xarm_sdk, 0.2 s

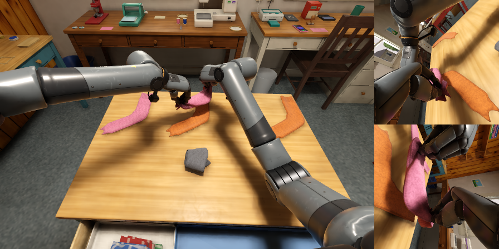R 748 -181 225, 59 -19 -79, 44 89 12, 0, tips 16 39 124, 24 52 125, 6 44 122, -14 42 57. L 644 -46 228, 23 -1 -97, -22 97 -7, 0, tips 17 -44 123, 25 -59 124, 6 -47 124, -14 -43 56. Base. Head -7 49. Camera 128 -10 678, 65 -8 -75, -12 -99 0
right.set_servo_cartesian([748.2, -181.3, 225.0, 171.5, 37.3, 148.3])
right.set_gripper_position(0)
right.move_thumb(16.2, 39.3, 124.2)
right.move_index(23.9, 52.0, 125.3)
right.move_middle(5.6, 43.6, 122.3)
right.move_ring(-13.5, 42.5, 56.6)
left.set_servo_cartesian([643.7, -45.7, 228.0, -176.1, 12.8, -166.6])
left.set_gripper_position(0)
left.move_thumb(17.5, -43.6, 123.3)
left.move_index(24.6, -58.8, 124.4)
left.move_middle(5.6, -46.9, 124.5)
left.move_ring(-13.6, -43.0, 56.2)
base.move(0.0, 0.0, 0.0)
head.move(-7.0, 48.7)

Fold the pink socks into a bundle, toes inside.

right.set_servo_cartesian([757.9, -161.5, 222.9, 171.2, 37.7, 146.7])
right.move_thumb(18.3, 53.2, 119.0)
right.move_index(23.1, 42.8, 121.9)
right.move_middle(5.6, 42.3, 121.5)
right.move_ring(-13.3, 41.7, 57.0)
left.set_servo_cartesian([660.0, -21.5, 227.8, -176.6, 12.9, -168.2])
left.move_thumb(18.3, -54.5, 118.9)
left.move_index(23.6, -53.4, 122.6)
left.move_middle(5.6, -41.5, 121.3)
left.move_ring(-13.4, -43.1, 56.2)
base.move(0.1, 0.0, 0.0)
